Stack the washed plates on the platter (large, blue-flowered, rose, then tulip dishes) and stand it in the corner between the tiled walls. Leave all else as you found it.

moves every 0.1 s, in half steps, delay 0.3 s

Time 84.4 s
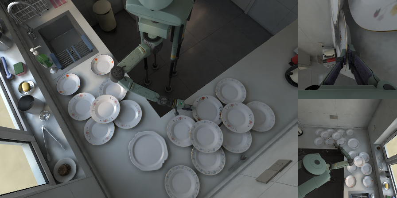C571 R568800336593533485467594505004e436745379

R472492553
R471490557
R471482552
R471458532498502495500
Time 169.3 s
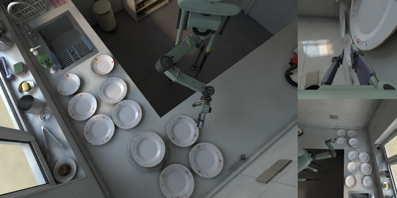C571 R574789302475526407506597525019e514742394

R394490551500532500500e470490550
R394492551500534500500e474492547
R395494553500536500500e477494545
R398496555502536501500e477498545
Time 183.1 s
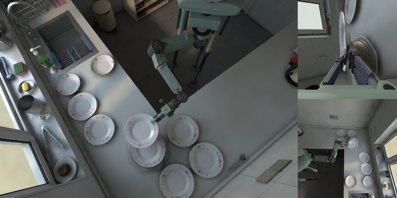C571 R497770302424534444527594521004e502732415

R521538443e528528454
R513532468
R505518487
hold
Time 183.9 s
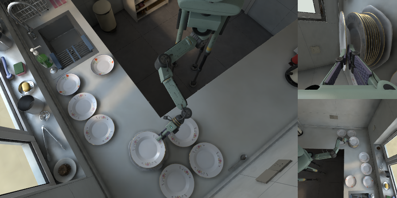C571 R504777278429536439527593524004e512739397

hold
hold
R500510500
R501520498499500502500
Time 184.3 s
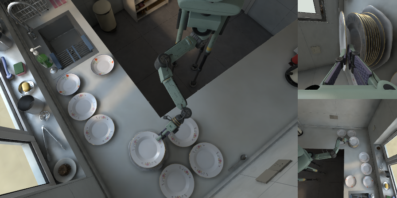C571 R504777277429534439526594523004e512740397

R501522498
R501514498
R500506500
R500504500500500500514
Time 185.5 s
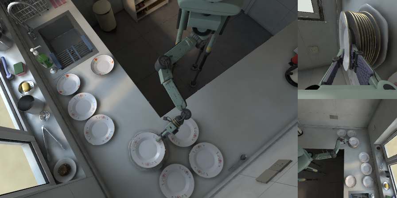C571 R504782277430537439527593525021e513742396

R499500497526500471500
R500500500525500472500e518490485
R508500507514500483500
R516494513
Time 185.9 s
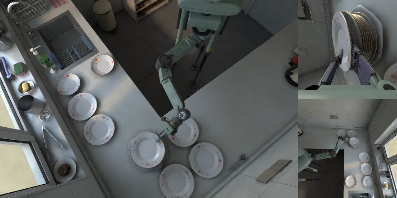C571 R503781276438557447543582538024e514741395

R522496519501500498500
R526494524
R538494530
R547492540499498502496
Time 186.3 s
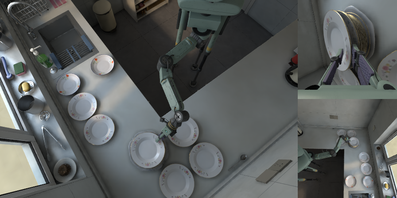C571 R505781278446571454553571547023e515739394

R552492547495490502500e474478538
R547494551492482502500e463482555
R535498545488474505500
R524502532486470504500
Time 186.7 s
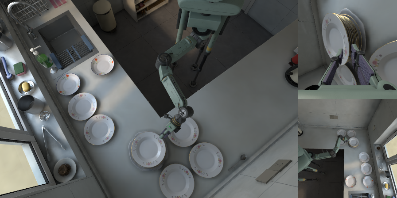C571 R514779285447570453552571547019e511736399

R517508528486468504500
R514508528484468505500
R516508529484468505500
R516508532484468505500e466520573
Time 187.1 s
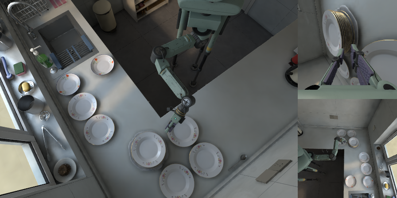C571 R521779294455563437541577549019e502736413

R518510538484466505500e468524578
R518510542484466505500e472526583
R519512547484468505500
R523516554485468506500
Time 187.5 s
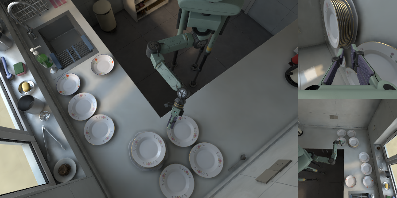C571 R524781300470553421526584547019e494741428

R525514558485468506500
R527518563484468505500
R529524571484468505500
R534530579484468505500
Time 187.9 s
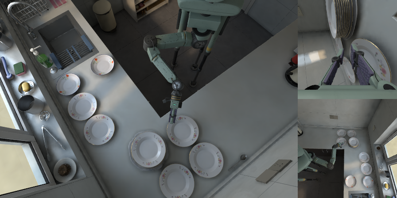C571 R528783310485544411514590542019e491747441

R537540578484470505500
R535550565486474504500
R529556539492482502500
R518550512496488503500
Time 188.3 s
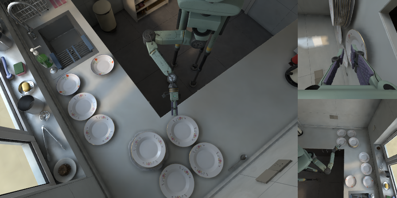C571 R534788325505533406502594533019e490758462

R508532498
R503512499500498500500
hold
hold
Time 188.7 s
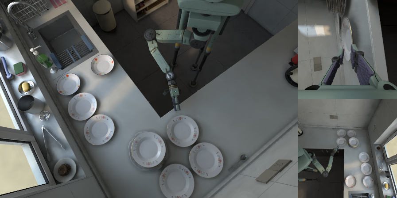C571 R540798334517526405495596526019e492771474

R504514472500500500500
R509528448497500501500
R512528438
R510516446
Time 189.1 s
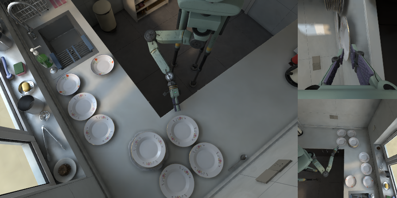C571 R540799333518526405495597526019e492773472

R506506460
R504504472500500500481
R501500487
hold
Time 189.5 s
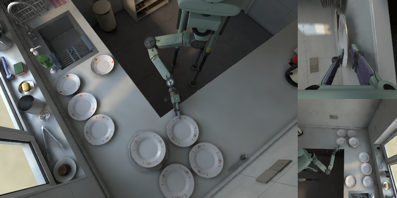C571 R542804323518525405494597524019e492779462

R500496500
R500492500
R499474502500502500500
R500448504500504500500
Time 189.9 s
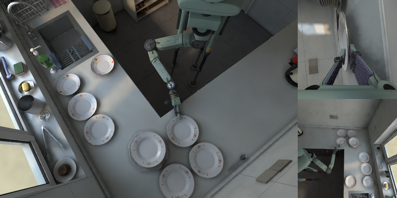C571 R543804319519525405495597525006e492780458

R497418510500510500500
R491398511498516499500
R480394507498522499500
R467398498498528499500
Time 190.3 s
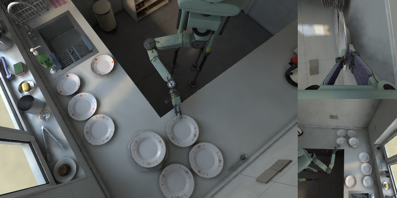C571 R543799319517527405495596527004e491774457

R452410483499532497500e497446469
R441426467499534497500e502450455
R430442449500534500500
R426456436500534500500
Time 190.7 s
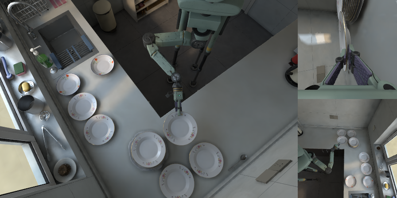C571 R538776320498530405501595530004e489755453

R422470427500530500500
R421482424500526500500
R422492422499524502500e516500431
R424504423499522502500e518506430
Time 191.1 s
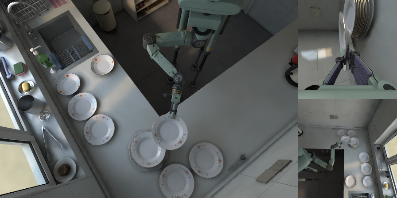C571 R523765309474533409510594532004e491746439

R426522427499518502500e517516441
R430536433497514501500e517528445
R449548451496508503500e512534463
R472550473498504503500
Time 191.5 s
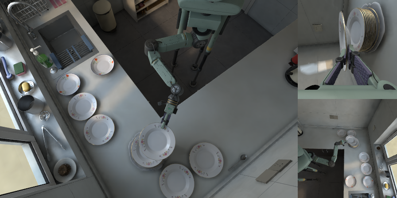C571 R507765292460535416516593532004e495746425

R489532491
R497512498
R500500500497500501500
hold
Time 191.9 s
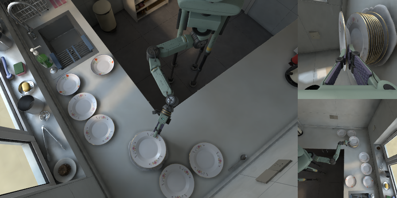C571 R498774283455536418517593531004e497752419

R500500500496500503500
R499508497
R499520497
R499522497
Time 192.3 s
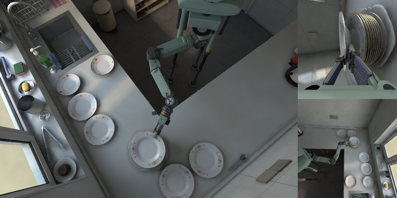C571 R498775283455536418518593531004e497752419

R501516498
R502506501
R502504501500500500514
R499502502500500500511
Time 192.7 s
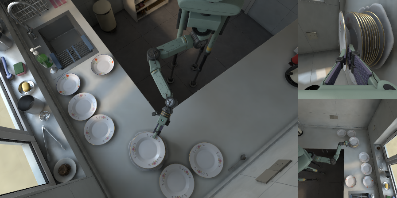C571 R498779282455535418517594531004e497755418

hold
hold
R500500500503500499506
R497498496513500493500
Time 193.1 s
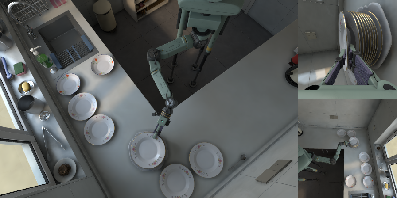C571 R498780282455536418517593531012e497755418

R497494494526500487500
R497492494533500482500
R497496496534500480500
R499498497534500480500
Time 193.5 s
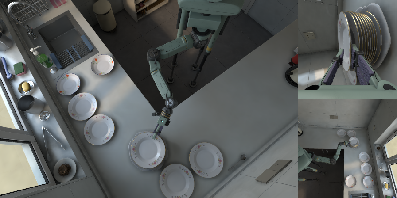C571 R497780282456542421520591537024e498751416

R502500501533500482500
R507498508520500488500e513476484
R511496518507500495500
R513496526
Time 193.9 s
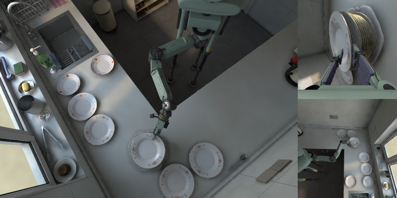C571 R497780281462563432530578555024e501744411

R517494530
R522494542
R524492555499502502495
R496492569498506503500e477484558
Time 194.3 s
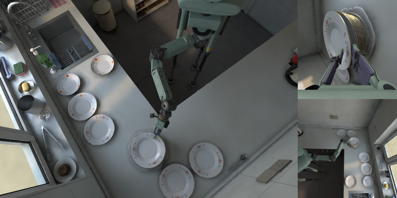C571 R499779284466571438534570562024e502741411

R461496574496512507500e475484569
R424504563491522511500
R404512545489528515500
R399516533488532516500
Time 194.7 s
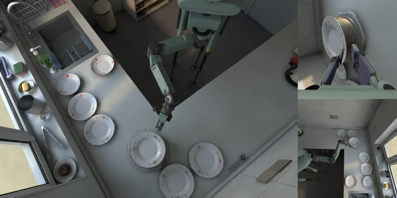C571 R501777297462569438535572560019e497737424

R404516533486534517500e493512517
R413516536485534519500
R421518538485532519500
R428522542486532517500
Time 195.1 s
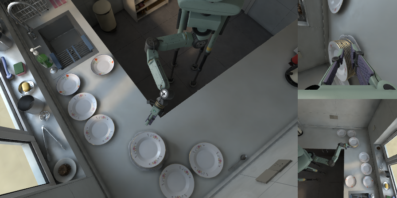C571 R481780307444559442538580546019e494740430

R431524551488534518500
R433528559487534520500e495526509
R436534561487532520500e495530509
R433544566486532517500e495538509
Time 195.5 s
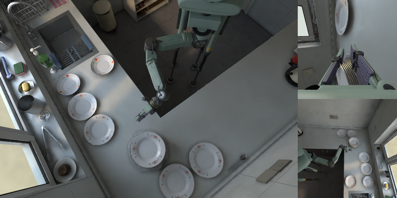C571 R467783314427547451536588530019e493744432

R435552562488528514500e495544513
R444552542492518509500e497538505
R458548522497510505500
R478528506
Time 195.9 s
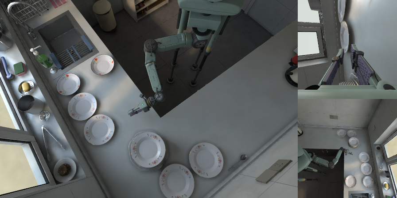C571 R451792328410531468528595511019e491753435

hold
hold
R502500501500500500500
R500500500 B501499499
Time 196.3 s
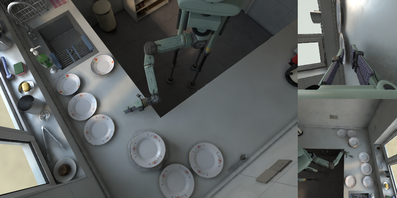C571 R443800332407527473526596507019e491758435

B508494489
B520485473
B532476456
B538471448
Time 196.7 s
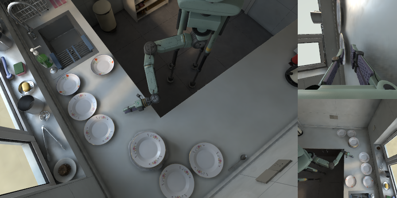C571 R441799333407526474525597507019e490758435

B537472450
B528479462
B515489480
hold
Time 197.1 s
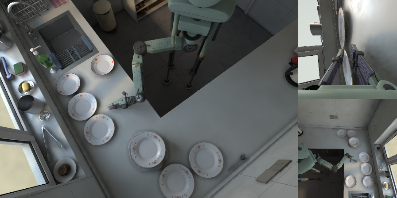C571 R408800342405527486526596504019e473758437

hold
hold
hold
hold
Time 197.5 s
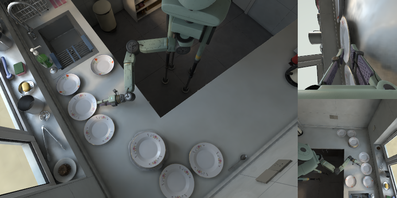C571 R394800347404527490526596502019e460758440

hold
R481512496501500503500
R462524490
R450524491
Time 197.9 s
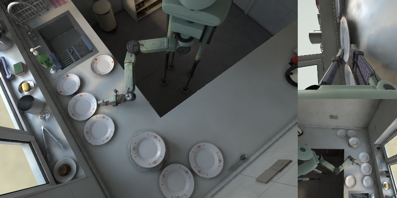C571 R395799347404526490526596502019e461758440

R450512495
R460504498
R471504498499498502481
R485500498
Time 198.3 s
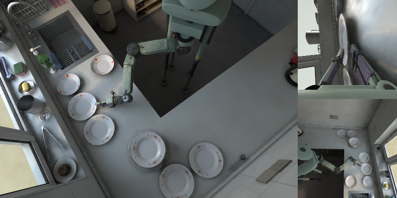C571 R385804346404525491525597503019e461761436

hold
hold
R502492501
R508472498500500500500e498478499
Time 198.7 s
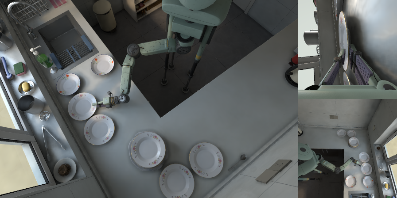C571 R382804345404525490525597503004e461762435

R517448494
R537424484499496502500
R558416475501490503500
R575422464501486503500e501454507
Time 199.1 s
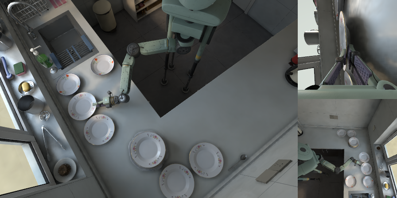C571 R383801345404526490526597503004e461760436

R582436459501484503500e503456504
R587446455501480503500e503464499
R594450452499478502500e503472499
R596454451499476502500e504470497
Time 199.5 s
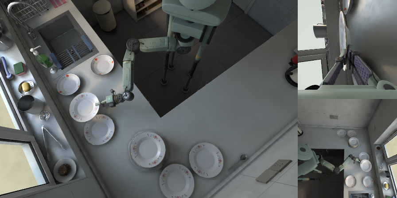C571 R398784338406528482527596506004e461749438

R597462449499472502500e504474497
R598466447502470501500e504478497
R597468449500470500500e504482493
R598470447500470500500e503484490
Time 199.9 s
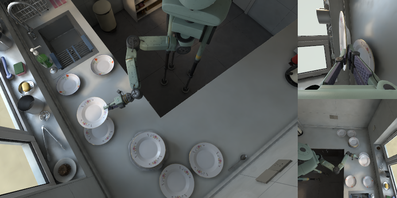C571 R418775328411529465526596511004e462742438

R602474445499468502500e503484486
R599480445500468500500e505488480
R604480441500466500500e505488480
R597484445500470500500e505492471
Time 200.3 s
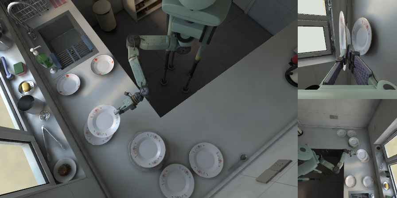C571 R439770318421531447525595518004e463738436

R601486442498470499500e506494464
R600490439498472499500e508500454
R600494439498474499500e509500450
R598498440499478502500e512502442
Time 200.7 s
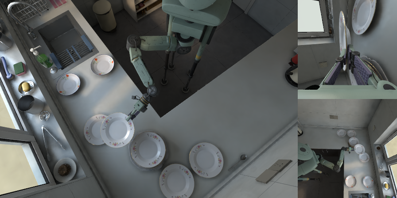C571 R458767307434533433522594525004e463736433

R597502442499480502500e515506437
R598508440497484501500e517512429
R589516444497488501500e519518428
R574528454497492501500e519522437
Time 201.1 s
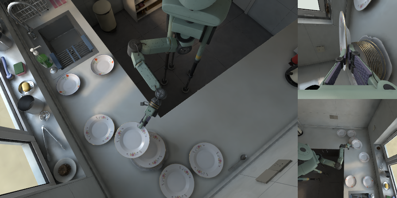C571 R479766295447535422519594529004e466736422

R551534471497496501500e517520452
R524520486497498501500
R509504496
hold
